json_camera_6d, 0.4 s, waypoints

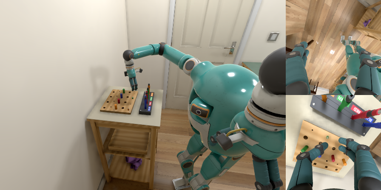R -70 -53 1074, 10 86 49, 35 43 -83, 26, tips 0 -22 145, 12 21 147, -12 21 146. L 206 163 333, 1 83 56, -26 -54 80, 126, tips 0 75 145, 12 -74 147, -12 -74 147. Base. Camera 1525, -1 -83 -55
{"right": {"position": [-0.070, -0.053, 1.074], "rotation": [0.932, -0.256, 0.256, 0.348, 0.433, -0.832], "gripper": 0.026, "thumb": [0.000, -0.022, 0.145], "index": [0.012, 0.021, 0.147], "middle": [-0.012, 0.021, 0.146]}, "left": {"position": [0.206, 0.163, 0.333], "rotation": [-0.966, 0.148, -0.210, -0.257, -0.535, 0.805], "gripper": 0.126, "thumb": [0.000, 0.075, 0.145], "index": [0.012, -0.074, 0.147], "middle": [-0.012, -0.074, 0.147]}, "base": [0.000, 0.000, 0.000]}

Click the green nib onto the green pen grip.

{"right": {"position": [-0.087, -0.011, 1.119], "rotation": [0.932, -0.253, 0.259, 0.349, 0.439, -0.828], "gripper": 0.027, "thumb": [0.000, -0.023, 0.145], "index": [0.012, 0.021, 0.146], "middle": [-0.012, 0.021, 0.146]}, "left": {"position": [0.206, 0.163, 0.333], "rotation": [-0.966, 0.149, -0.210, -0.257, -0.535, 0.805], "gripper": 0.126, "thumb": [0.000, 0.075, 0.145], "index": [0.012, -0.074, 0.147], "middle": [-0.012, -0.074, 0.147]}, "base": [0.000, 0.000, 0.000]}
